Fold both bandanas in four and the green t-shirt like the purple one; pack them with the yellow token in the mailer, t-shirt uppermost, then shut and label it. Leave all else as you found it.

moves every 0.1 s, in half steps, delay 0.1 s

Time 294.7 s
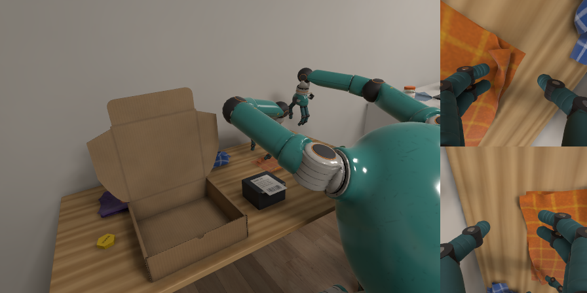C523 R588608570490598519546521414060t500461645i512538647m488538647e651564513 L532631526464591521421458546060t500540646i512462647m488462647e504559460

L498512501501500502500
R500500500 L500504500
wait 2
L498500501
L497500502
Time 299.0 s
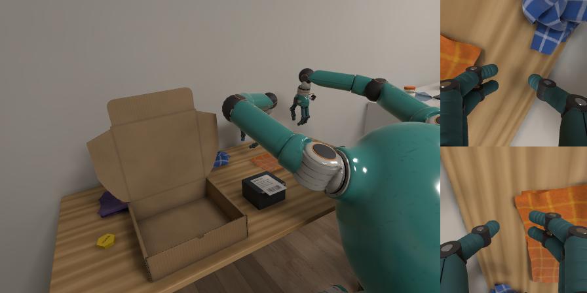C523 R589609567491598518539521410035t500473645i512527646m488526646e654564514 L519619537460589524429454553036t500527645i512473646m488474646e504557459

R508506468495524503500t500499500i500499500m500501500 L515498506487530501500t500501500i500501500m500499500
R508508466495526503500t500494502 L517500506484532500500i500496501m500496501
R508510466495526503500 L520500507484534500500t500510503
R506510465494526501500 L520498507486534499500i500497501
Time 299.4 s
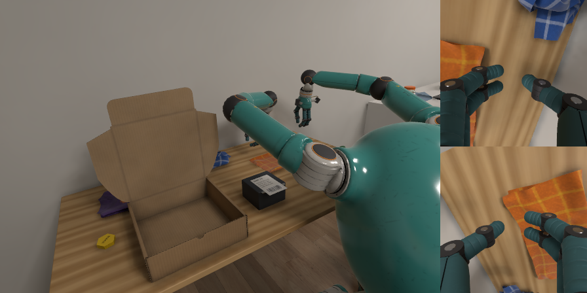C523 R590610561492598517523519405028t500477644i512523646m488522646e659563514 L522619538466591523442460571027t500522644i512478646m488477646e505557460

R504510466494526501500 L519498505486534499500e510496506
R501510465495526503500 L519500505484534500500
R502510467495526503500 L520500507484534500500
R501510470495526503500 L520500507484534500500
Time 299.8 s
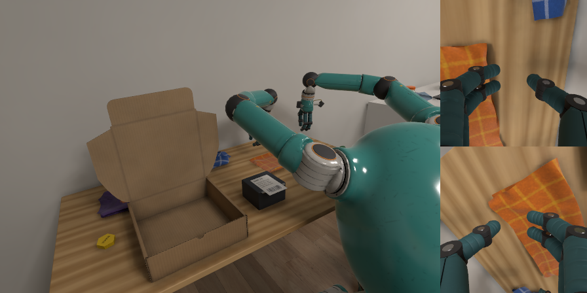C523 R591612553493599515504515401033t500474645i512525646m488525646e663563514 L527618539472594521463470588033t500526645i512475647m488475646e507557462

R497512470494526501500e503494498 L522500506484534500500
R495512471494526501500 L523500508484534500500
R495512471495526503500 L523500508486534499500
R495512471495526503500 L522500506487534498500
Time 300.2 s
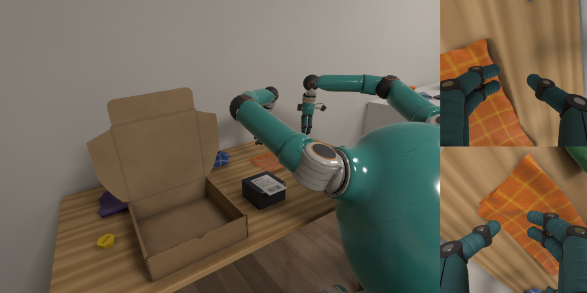C523 R591614546495599513484512402033t500474645i512525646m488525646e664562514 L531618540477596516486481597033t500526645i512475647m488475646e511559465

R493512472495526503500 L522500506487536498500
R490512474497526502500 L522502506489536497500
R490514474496528500500 L524504505491536496500
R487514473496528500500 L526506506493536495500
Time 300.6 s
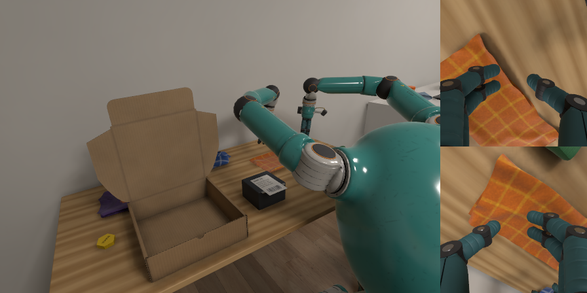C523 R589617540495599511465508407033t500474645i512525646m488525646e664563514 L536619542482598512512490599033t500526645i512475647m488475646e514560468

R484516472496526500500 L526510506493536495500
R483516470498526501500 L524512507494536497500
R482516471498526501500e487496498 L526512506494536497500
R480516472496526500500e480494497 L526512506491536496500
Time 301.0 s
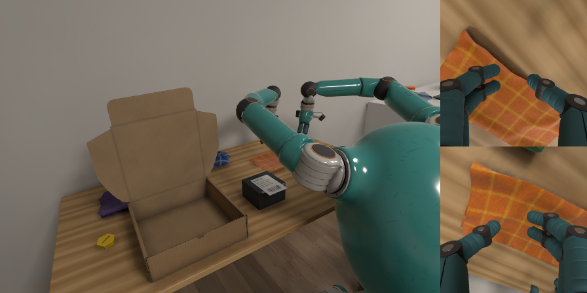C523 R586620534496600509447506416033t500474645i512525646m488525646e661563514 L542621543488599510538495592033t500526645i512475647m488475646e517563470

R477516471496528500500 L526514506491536496500
R476518472497528502500 L528516505493536495500
R475520471497526502500 L530518504493536495500
R476518472496526500500 L528518505493534495500
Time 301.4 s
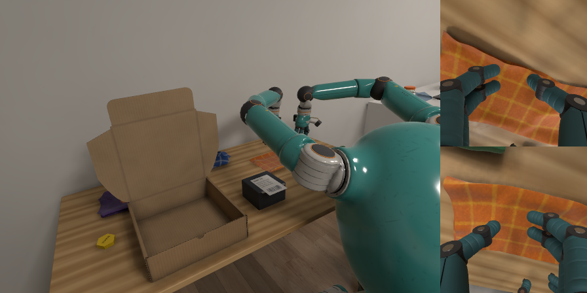C523 R581624528497600507430503428033t500474645i512525646m488525646e657563514 L548624544493600507562499579033t500526645i512475647m488475646e520566473

R475516475496524500500 L528518505493534495500
R475516480498522501500 L523516503494530497500
R479514482498518501500 L520514503495524498500
R482510485498514501500 L515510503496520497500
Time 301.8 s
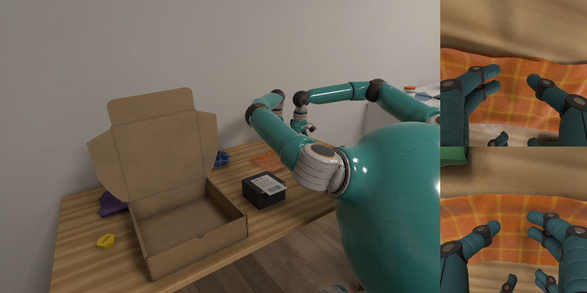C523 R576628523498600505419502442033t500474645i512525646m488525646e651565514 L554627545498600502579500561033t500526645i512475647m488475646e525570476

R487508489498512501500 L514508504496516497500
R492506493 L508506502497510499500
R495504496500504500500 L507504501499506498500
hold
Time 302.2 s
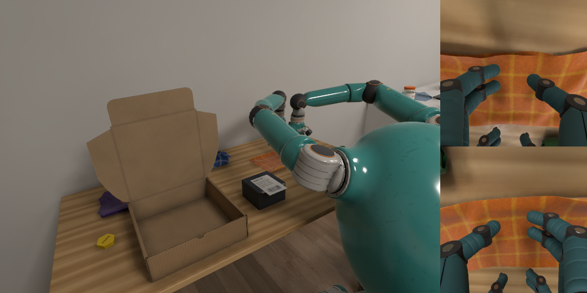C523 R573630520498600504414501449033t500474645i512525646m488525646e648566513 L557629545499600500586501551033t500526645i512475647m488475646e528572477

L500500500
hold
R500500500
hold
R500506500 L500506500
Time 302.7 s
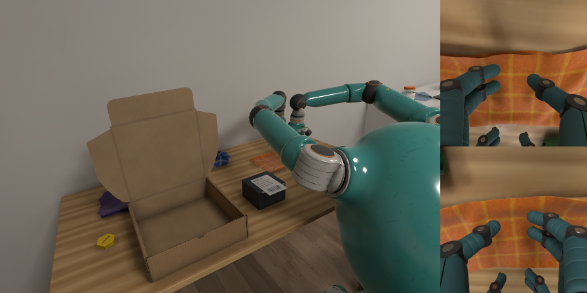C523 R573630520498600504413501450033t500474645i512525646m488525646e648566513 L557629546500600500586500550033t500526645i512475647m488475646e528572477

R501510502 L500510500
R501516502497498499500 L500516500
R502520503 L502518499
R504522503 L502520499500498500500
